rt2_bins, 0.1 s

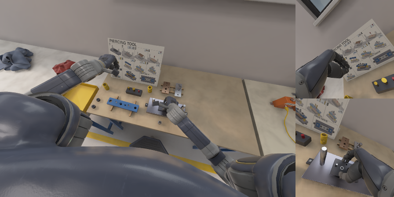R 389 -28 70, 5 22 -97, 99 -13 2, 37, tips 15 22 124, 24 71 125, 6 77 125, -10 41 64, -22 40 57. L 473 309 253, 34 2 -94, -94 -5 -34, 0, tips 15 -41 124, 24 -50 125, 6 -50 125, -10 -41 61, -22 -40 55. Base. Head 14 62. Camera 94 17 692, 45 11 -88, 24 -97 0

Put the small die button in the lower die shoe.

0 125 129 134 125 127 146 131 128 128 128 128 128 128 128 122 129 128 128 129 127 128 129 128 128 128 128 128 128 255 128 128 128 128 128 128 128 128 128 128 128 128 128 128 128 128 128 128 128 128
